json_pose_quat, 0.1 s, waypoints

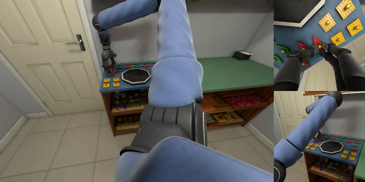R 662 -708 852, 1 0 -100, 12 99 0, 4, tips 0 -15 177, 15 14 178, -15 9 177. Base. Head -64 39. Camera 92 -83 1270, 34 -69 -63, -90 -44 0
{"arm": {"position": [0.662, -0.708, 0.852], "rotation": [0.006, 0.060, 0.998, 0.001], "gripper": 0.004, "thumb": [0.000, -0.015, 0.177], "index": [0.015, 0.014, 0.178], "middle": [-0.015, 0.009, 0.177]}, "base": [0.000, 0.000, 0.000], "head": [-1.112, 0.680]}

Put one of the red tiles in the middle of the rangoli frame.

{"arm": {"position": [0.628, -0.720, 0.860], "rotation": [0.002, 0.139, 0.990, 0.002], "gripper": 0.000, "thumb": [0.000, -0.012, 0.176], "index": [0.015, 0.011, 0.178]}, "head": [-1.096, 0.680]}
